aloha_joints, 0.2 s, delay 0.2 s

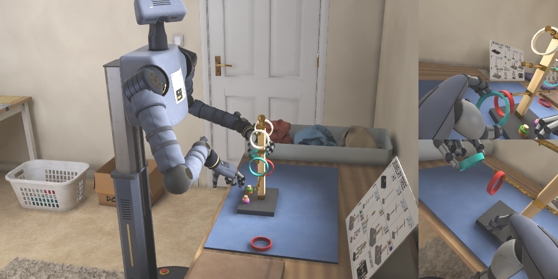R joints 32 31 -94 122 -6 -67 88, 293 28 66, -8 26 -96, 95 31 0, 86, tips 15 -4 124, 24 98 125, 6 98 126, -10 40 66, -22 39 59. L joints -21 41 -5 103 -56 37 143, 396 200 142, 5 -88 -48, -96 10 -27, 62, tips 15 -10 124, 24 -88 125, 6 -88 125, -10 -43 56, -22 -42 51. Torso joints 819. Base. Camera 654 -1617 892, -24 91 -35, 97 24 -4
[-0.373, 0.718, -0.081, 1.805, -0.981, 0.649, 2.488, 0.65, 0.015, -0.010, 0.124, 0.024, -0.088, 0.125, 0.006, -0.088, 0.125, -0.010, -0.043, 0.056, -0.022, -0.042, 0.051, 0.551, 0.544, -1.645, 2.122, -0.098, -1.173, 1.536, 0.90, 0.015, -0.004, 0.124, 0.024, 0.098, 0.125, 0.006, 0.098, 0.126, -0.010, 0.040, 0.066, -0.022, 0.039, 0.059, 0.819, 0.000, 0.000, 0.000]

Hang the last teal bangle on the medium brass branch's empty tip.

[-0.250, 0.565, -0.062, 1.624, -0.778, 0.925, 2.363, 0.50, 0.019, -0.055, 0.111, 0.022, -0.064, 0.122, 0.006, -0.064, 0.120, -0.010, -0.043, 0.056, -0.021, -0.042, 0.051, 0.549, 0.543, -1.644, 2.122, -0.101, -1.177, 1.538, 0.90, 0.015, -0.004, 0.124, 0.024, 0.098, 0.125, 0.006, 0.097, 0.126, -0.010, 0.040, 0.066, -0.021, 0.039, 0.059, 0.819, 0.000, 0.000, 0.000]
